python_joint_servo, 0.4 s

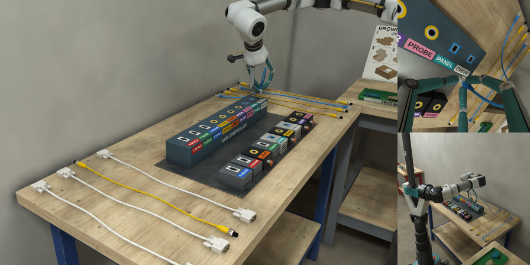R joints 106 44 -111 88 -97 107 -30, 521 -350 140, -15 -52 -84, -29 -79 54, 14, tips 0 -17 200, 10 5 202, -11 5 202. Torso joints 370. Base. Camera 534 947 532, 15 -90 -41, -99 -17 0
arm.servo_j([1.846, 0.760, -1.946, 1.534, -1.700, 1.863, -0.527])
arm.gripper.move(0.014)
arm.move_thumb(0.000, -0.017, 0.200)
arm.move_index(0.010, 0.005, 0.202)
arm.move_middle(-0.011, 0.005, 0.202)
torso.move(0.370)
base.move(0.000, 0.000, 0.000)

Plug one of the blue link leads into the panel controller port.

arm.servo_j([1.787, 0.512, -2.070, 1.173, -1.680, 1.873, -0.533])
arm.gripper.move(0.000)
arm.move_index(-0.001, 0.004, 0.198)
arm.move_middle(0.000, 0.004, 0.198)
torso.move(0.368)
